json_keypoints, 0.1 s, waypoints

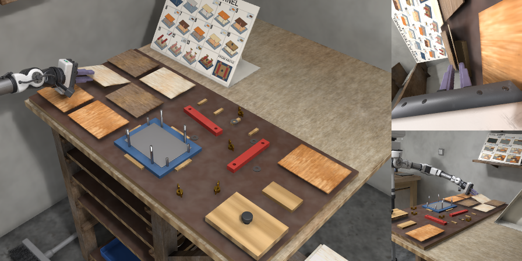R 960 142 934, 85 -37 -37, -33 15 -93, 14. Base. Camera -219 -718 1837, 72 28 -63, 36 -93 0
{"arm": {"points": [858.1, 187.2, 977.7, 966.0, 139.9, 949.5, 954.8, 144.8, 918.3]}, "base": [0.0, 0.0, 0.000]}

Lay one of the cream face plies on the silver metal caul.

{"arm": {"points": [857.7, 187.3, 977.5, 965.8, 139.8, 950.3, 954.8, 144.6, 919.0]}, "base": [0.0, -0.1, 0.000]}
